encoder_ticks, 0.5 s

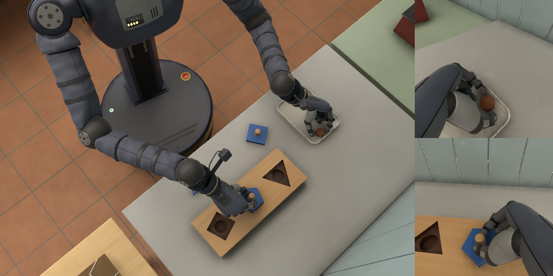R joints 48 9 -43 72 39 -51 47, 679 52 65, 2 61 -79, 100 5 6, 5, tips 15 33 124, 16 61 125, 7 45 63, -10 43 56, -22 42 51. L joints 15 28 -14 105 -11 -85 107, 588 365 18, 58 -9 -81, -16 -99 0, 22, tips 15 -21 124, 15 -73 125, 7 -44 74, -10 -40 66, -22 -39 60. Torso joints 652. Base. Camera 873 -189 1254, -32 17 -93, 47 89 0
2598,2146,1553,2863,2490,1471,2582,5,15,33,124,16,61,125,7,45,63,-10,43,56,-22,42,51,2222,2366,1888,3237,1927,1081,3270,22,15,-21,124,15,-73,125,7,-44,74,-10,-40,66,-22,-39,60,652,0,0,2048

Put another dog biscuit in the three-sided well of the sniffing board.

2586,2143,1583,2809,2594,1506,2530,0,17,45,120,18,49,121,7,45,63,-10,42,56,-22,42,51,2222,2365,1887,3234,1927,1083,3271,22,15,-21,124,15,-73,125,7,-44,74,-10,-40,65,-21,-39,59,652,0,0,2048
